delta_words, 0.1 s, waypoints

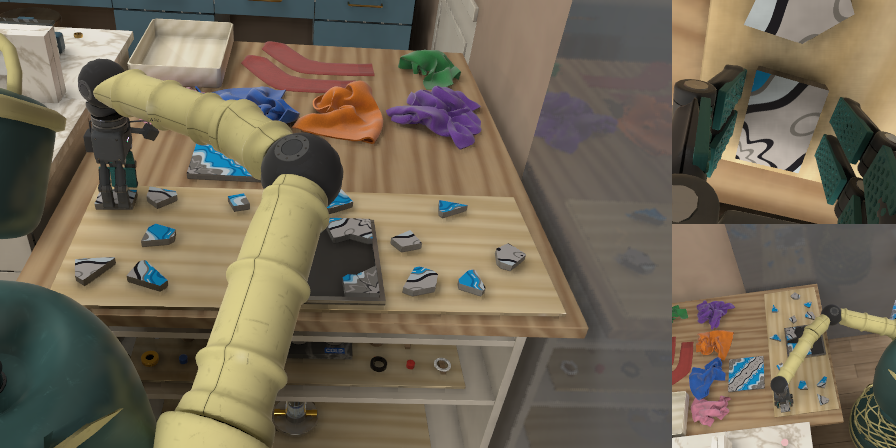R -386 753 1069, -1 100 0, 5 0 -100, 63. Base. Camera 1615, 4 60 80, 100 -6 0

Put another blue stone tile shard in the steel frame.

R down 5 tipaway 0 close 21 B500500500
